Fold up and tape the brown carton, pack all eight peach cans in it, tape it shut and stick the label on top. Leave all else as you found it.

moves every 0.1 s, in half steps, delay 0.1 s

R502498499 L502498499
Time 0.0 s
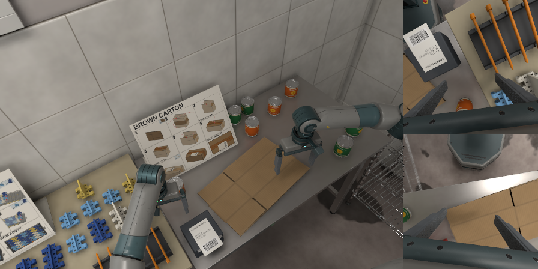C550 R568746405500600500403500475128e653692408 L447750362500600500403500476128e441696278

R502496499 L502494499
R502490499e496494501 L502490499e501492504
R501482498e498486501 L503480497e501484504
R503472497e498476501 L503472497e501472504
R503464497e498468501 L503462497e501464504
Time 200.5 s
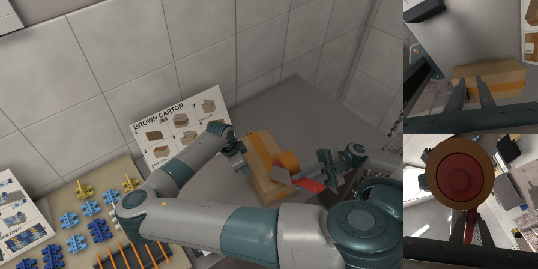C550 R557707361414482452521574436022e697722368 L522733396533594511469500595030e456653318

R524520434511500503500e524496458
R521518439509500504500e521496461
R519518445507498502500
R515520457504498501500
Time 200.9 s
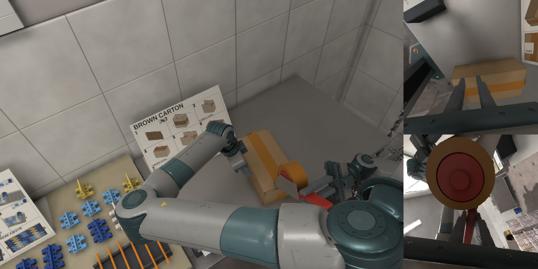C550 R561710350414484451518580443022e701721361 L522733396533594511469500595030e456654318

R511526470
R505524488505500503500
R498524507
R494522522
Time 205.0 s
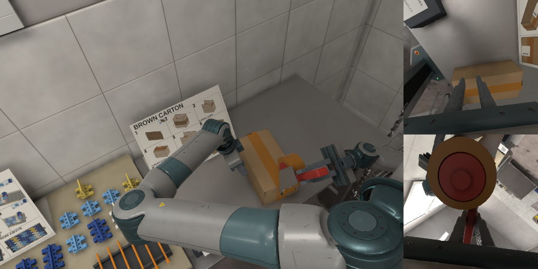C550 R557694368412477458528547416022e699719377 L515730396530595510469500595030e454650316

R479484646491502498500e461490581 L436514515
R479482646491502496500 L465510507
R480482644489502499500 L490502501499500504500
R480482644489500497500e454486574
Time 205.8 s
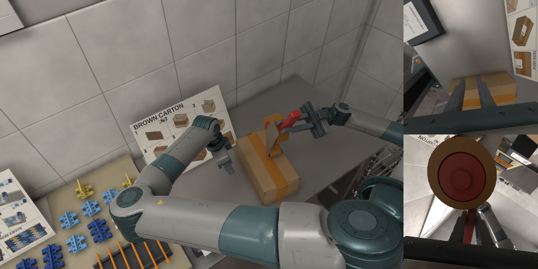C550 R550690416411475461529535411022e685715402 L506732398524597508469500595030e454649317

R482488643492500494500e444468577
R488498642493500489500e452458583
R506530631499500473500
R526566615509498456500
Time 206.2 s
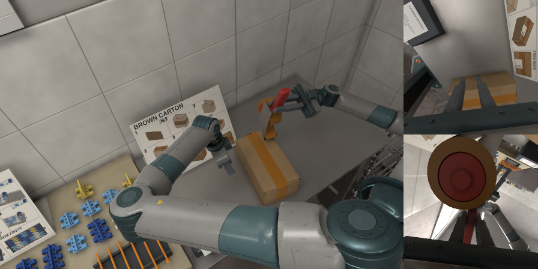C550 R547691439410479462532528410022e677709415 L506732398524597508469500595030e454649317

R552600586517498440500
R569622558525496431500e556406578
R581634539528494426500e558406569
R587638533530492426500
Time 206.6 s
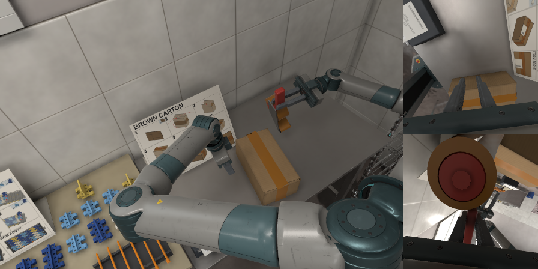C550 R556709451410516460543524413022e686695427 L506732398524597508469500595030e454649317

R589638532532492425500
R589638532534492425500
R592636534534492425500
R594634533534492425500
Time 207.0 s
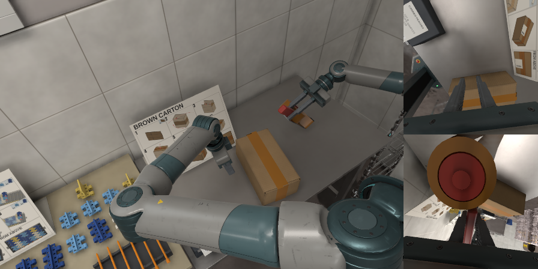C550 R571732457427557462556517419022e690683435 L506732398524597508469500595030e454649317

R595630537536492424500e473456540
R595628537536492426500e462468535
R593622537537492428500e452480529
R586616535534494435500e448494522
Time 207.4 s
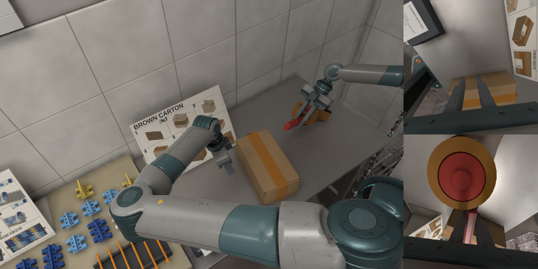C550 R586754463459587473564507424022e687677440 L506732398524597508469500595030e454649317

R564602524526494452500
R541588514517496471500
R518566504509498485500
R506550498502498493538
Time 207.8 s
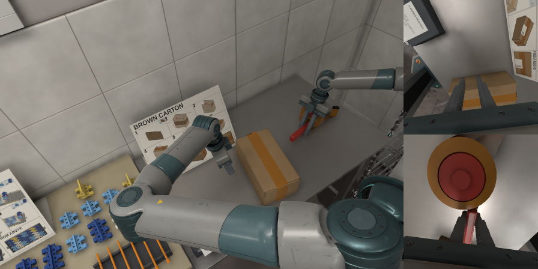C550 R594770466479596482567501426022e681679440 L506732398524597508469500595030e454649317

R501528498
R501514498501500498500
hold
R501500498
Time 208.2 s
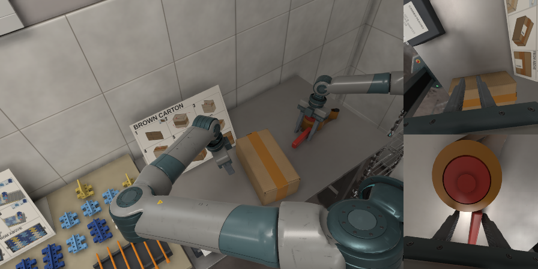C550 R594774467481596482567500426060e679681440 L506732398524597508469500595030e454649317

hold
R501492498
R501458498
R500420500
R500394500
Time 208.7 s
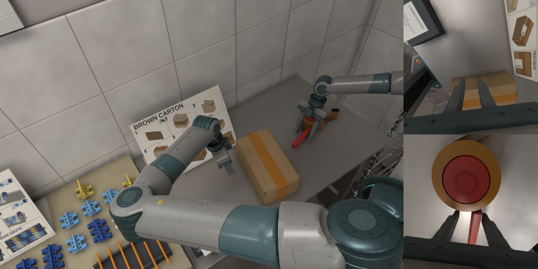C550 R595773466481597483567500426060e679680440 L506732398524597508469500595030e454649317

R499394498
R501426496
R499458498
R501486498
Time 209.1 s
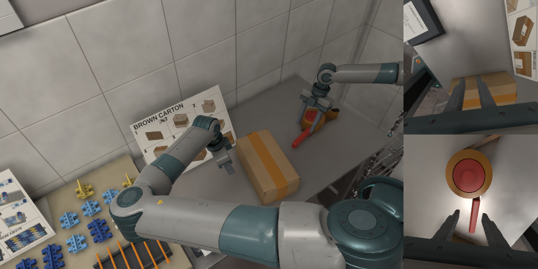C550 R594757467480597483567501426060e684674443 L506732398524597508469500595030e454649317

hold
hold
hold
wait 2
R499496496
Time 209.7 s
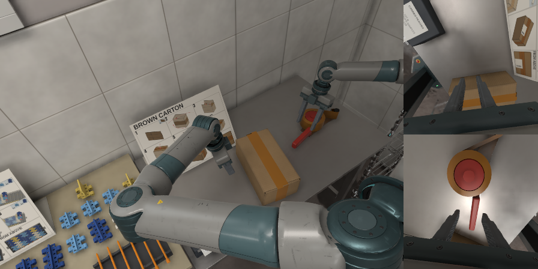C550 R595755466481597483567500426060e684673443 L506732398524597508469500595030e454649317

L501496496
hold
hold
L501498498
hold
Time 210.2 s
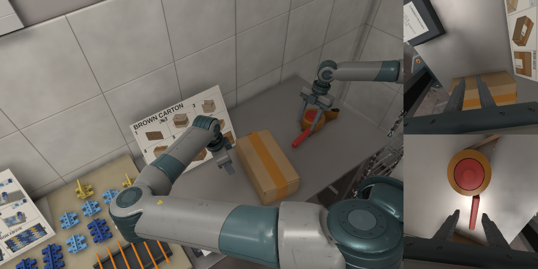C550 R594755466481597483567500426060e684673443 L506732398524597508469500595030e454649317

hold
B497499502
B487498509
L501498498 B473496520
B459493530
B448490537
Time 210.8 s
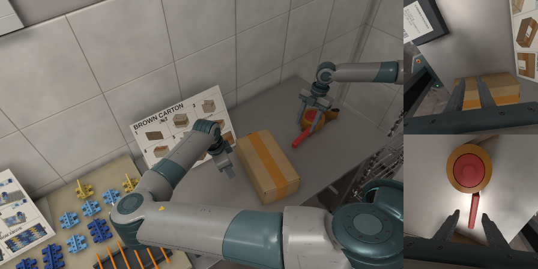C550 R592756461481596481570499428060e684673439 L507732389524597508466500594030e460649301

B440489542
B437488545
B438488545
B443489541
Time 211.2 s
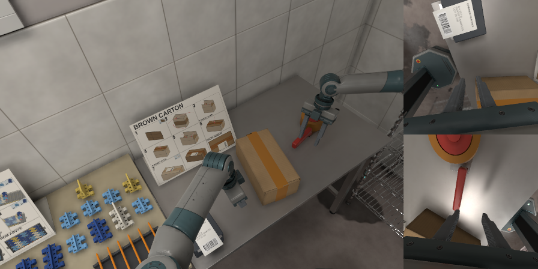C550 R592755438484597480578500437060e684673428 L516731356523597512455500589030e480649264

B452491535
B464494527
B477496517
hold
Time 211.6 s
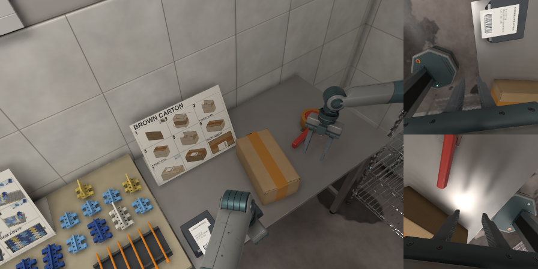C550 R593755422485597479583500445060e684673422 L525731334521597514447499585030e494649242

hold
hold
hold
hold
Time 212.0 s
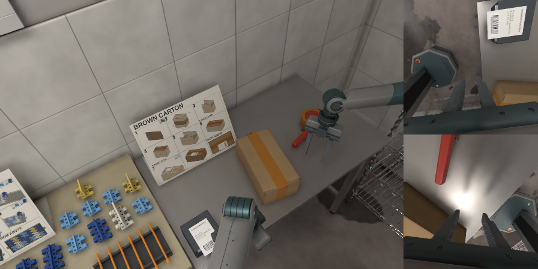C550 R592756422486597478584500445060e685673422 L524732334522597514446500584030e495649242

hold
hold
hold
hold
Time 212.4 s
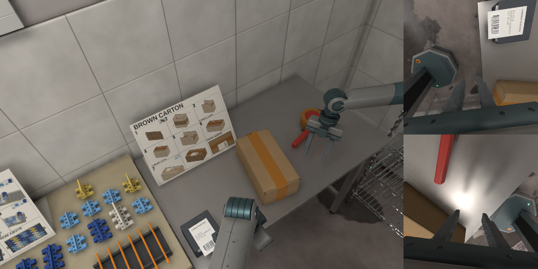C550 R593755421486597478584500445060e685673422 L525731333521597514446500584030e495649241

hold
hold
hold
hold
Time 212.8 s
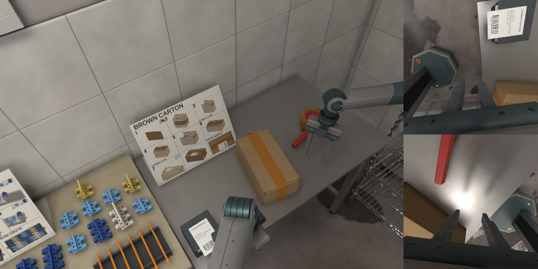C550 R593755421486597478584500445060e685673422 L525732333522597514446500584030e495649242

L473498493508496516500
L443502488519492534500
L412520482528488552500
L396540476533486562500
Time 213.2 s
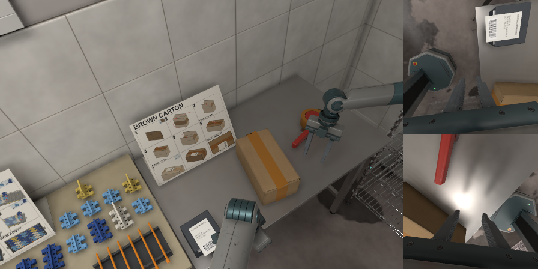C550 R593755422486597478584500445060e685673422 L520732332511597520445489583030e495649236

L390554475534486565500
L388560476534486567500
L390558475533486568500
L401552477530486565500
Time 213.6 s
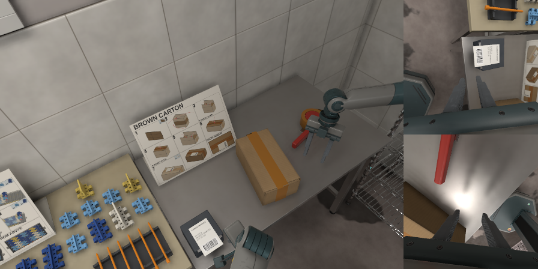C550 R593755421486597478584500445060e685673422 L502741329475590537449456573030e498657224

L431534481521490548500
L462516489
L486504495
hold
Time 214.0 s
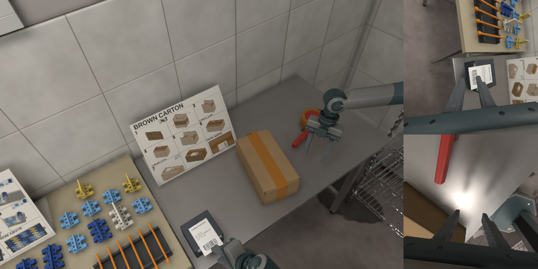C550 R593755421486597478584500445060e685673422 L491747326452576544458436565030e501664220

hold
hold
L505510517
L503524536500502500500
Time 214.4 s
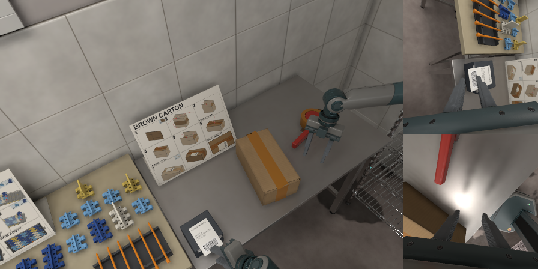C550 R593755421486597478584500445060e685673422 L490747326451575544459436565030e501665221

L495540545500504500500
L482546542
L477544531e504518538
L479534522e502512532
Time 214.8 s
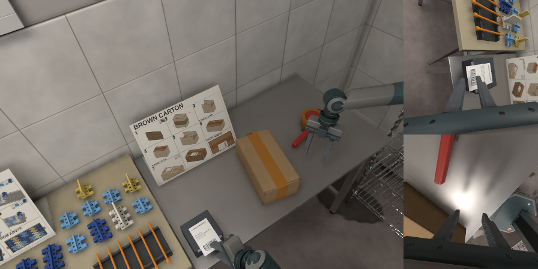C550 R593755422486597478584500445060e685673422 L489753333452576545460436565030e502669227

L486508516
L489484511
L493466512
L494464510500500500470
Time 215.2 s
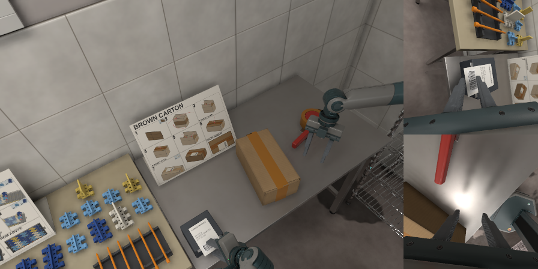C550 R593755421486597478584500445060e685673422 L486756336452576545460436565030e502669230

L499476504
L500490500
L503508495
hold
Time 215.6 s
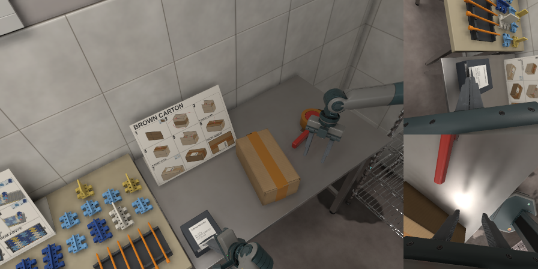C550 R593755421486597478584500445060e685673422 L486751336452575545460436565000e501667230

hold
L503504495
L506492490
L510474485
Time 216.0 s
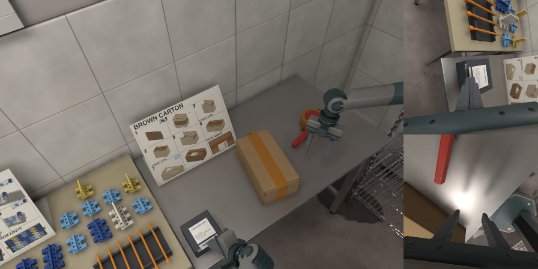C550 R593755421486597478584500445060e685673422 L486751336452575545460435565000e501667229

L518456473
L523440463
L528434457
L529430455
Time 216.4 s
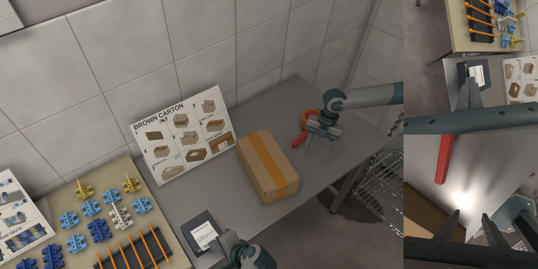C550 R593755421486597478584500445060e685673422 L488745332452575545460436565000e500663224

L530418451e493456456
L533408454e491450459
L543404482502502501500e488456487
L555414521502504501500e486476526
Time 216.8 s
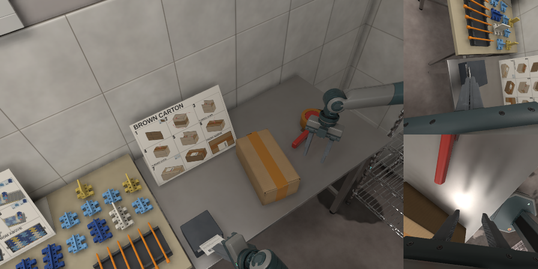C550 R593755421486597478584500445060e685673422 L492733326452575545460436565000e499658218

L566438576505508503500
L569464620505510503500
L572486646505510503500
L571492657505510503500
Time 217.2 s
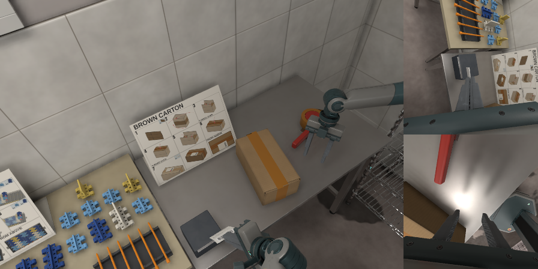C550 R593755421486597478584500445060e685673422 L503722337453574549464434565000e497658232

L573494657505512503500e516530661
L572492655507512504500e525524657
L572492655507512504500
L572494655507512502500
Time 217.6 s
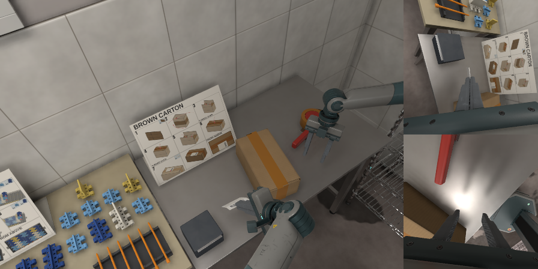C550 R593755422486597478584500445060e685673422 L514721363455571554469431565000e501663258

L573494657507512502500
L573494657507512502500
L572494655507512502500e561508635
L570492653509512502500e565502630
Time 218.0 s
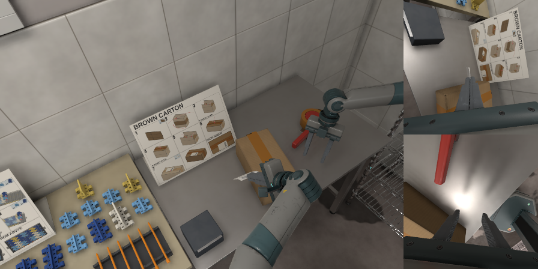C550 R593755422486597478584500445060e685673422 L526721388458569558474429565000e509666281

L565492642507510502500
L558494623507510502500
L538496581
L519496540
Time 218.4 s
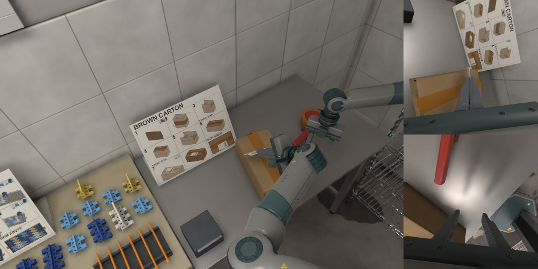C550 R593755422486597478584500445060e685673422 L536720409460567562478427564000e518665295

hold
hold
hold
L501498496502500499500
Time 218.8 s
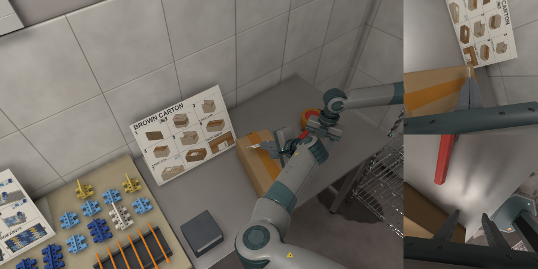C550 R593755421486597478584500445060e685673422 L538720415461566564479426564000e520665299

hold
hold
hold
hold
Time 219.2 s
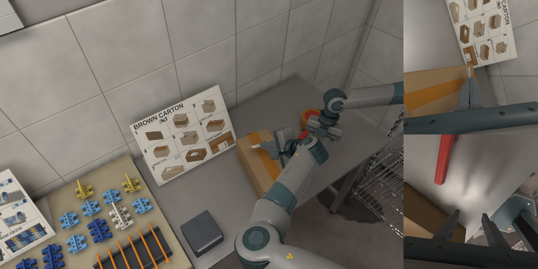C550 R593755422486597478584500445060e685673422 L538720415461566564479426563000e520666299

hold
L497498497
hold
hold
L499498496
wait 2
L500522494
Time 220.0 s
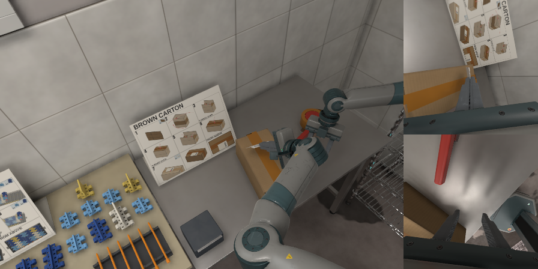C550 R593755422486597478584500445060e685673422 L538720415461566564479426563000e520666299

L502548491
L503570487496500499500
L505574486491500498500
L506572482484498496500
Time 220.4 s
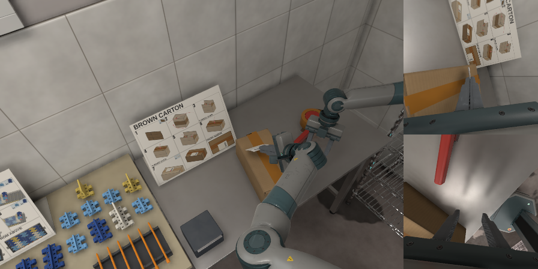C550 R593755422486597478584500445060e685673422 L538728414461567564479426564000e522670298

L507568480480500493500e517506516
L508566477473500491500
L508562475468500490500
L508552475463500487500
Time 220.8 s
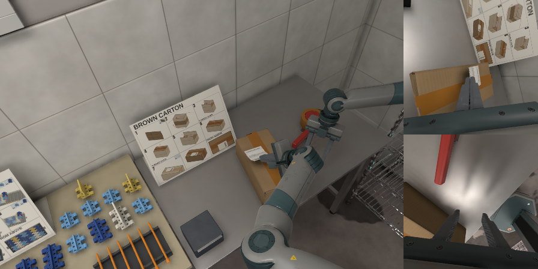C550 R593755422486597478584500445060e685673422 L539740411463575555476435573000e525671301

L508540475463500487516
L507522481472500489500
hold
hold
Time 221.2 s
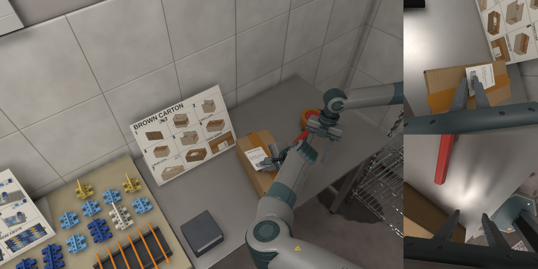C550 R593755422486597478584500445060e685673422 L540746408468586540473451583016e527669305

hold
hold
L500498494
L505498480
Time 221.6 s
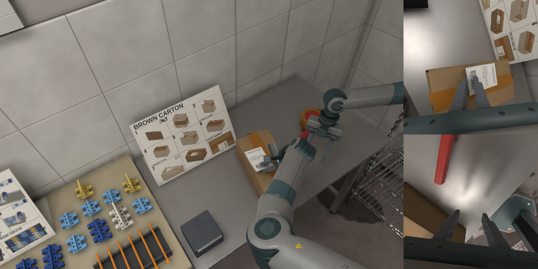C550 R593755421486597478584500445060e685673422 L540746408469587539472453584016e527669305

L511496462
L516486450
L517472448
L513442461
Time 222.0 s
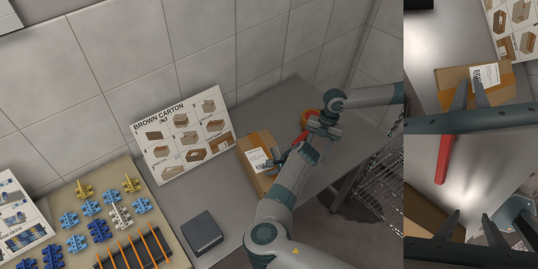C550 R593755422486597478584500445060e685673422 L542745401469587539472452583016e524669301

L507418480
L502428491498500501500
L501456498
L501484498
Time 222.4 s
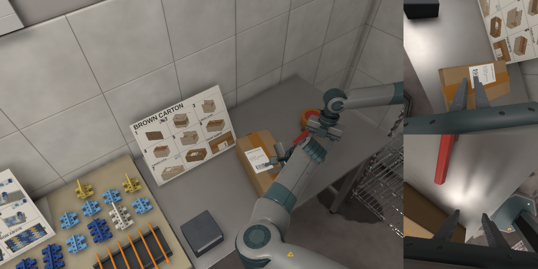C550 R593755422486597478584500445060e685673422 L543734399469587539472453584016e521665300

hold
hold
hold
L486504535500500500484
L473514571
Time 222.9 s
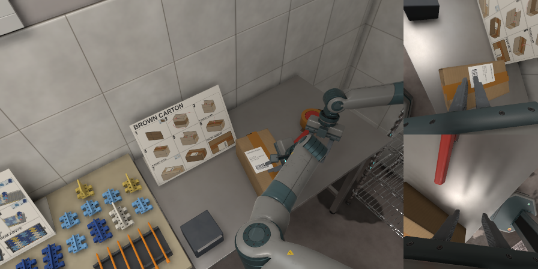C550 R593755422486597478584500445060e685673422 L543734399469587538472453584016e521664301

L463520603
L461522612e568492577
L460524614502498499500e580492582
L461526610
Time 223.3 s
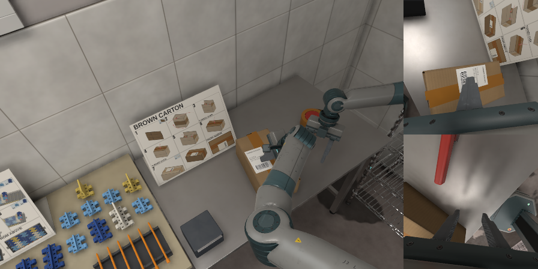C550 R593755422486597478584500445060e685673422 L538737413469587538472454584000e528664309

L466536592
L475544569
L486544539
L492536517
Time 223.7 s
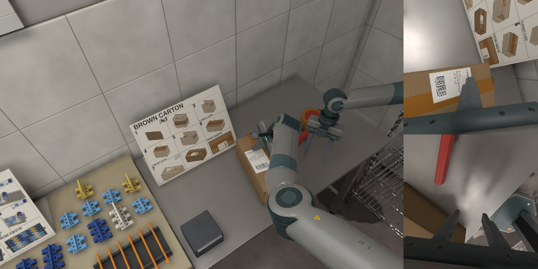C550 R593755422486597478584500445060e685673422 L532744430469588537471454584000e545664323

L497522503
hold
hold
hold
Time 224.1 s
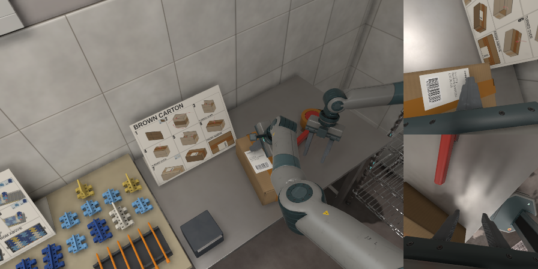C550 R593755421486597478584500445060e685673422 L531748432469587538471453584000e548665324

L508502477
L514504459
L519506439
L521506432
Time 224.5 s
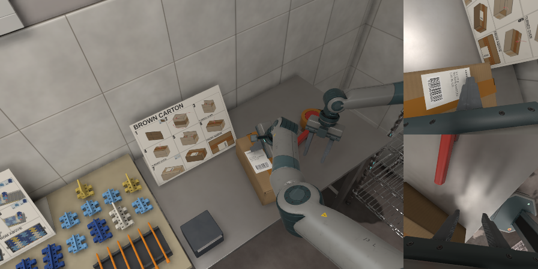C550 R593755422486596478584500445060e685673422 L533748429468586539472452583000e542667320

L523506430
L523506430e459508461
L523506430
L523506430
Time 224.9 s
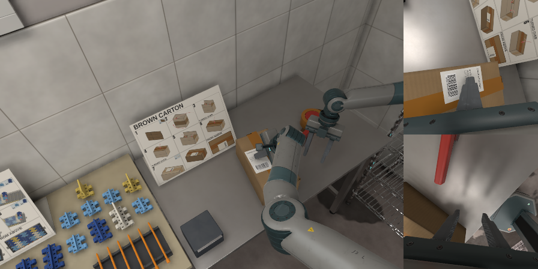C550 R593755422486597478584500445060e685673422 L536748420468586540472451583000e534668312

L523506432
L522500434
L517468448
L511428464498500499540
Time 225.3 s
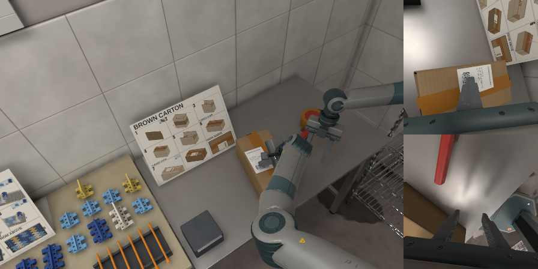C550 R593755422486597478584500445060e685673422 L539748410469587539472452583000e528670306

L505390480498500501540
L504376484498500501540
L505378486498500501516e472434505
L503388487e474436503
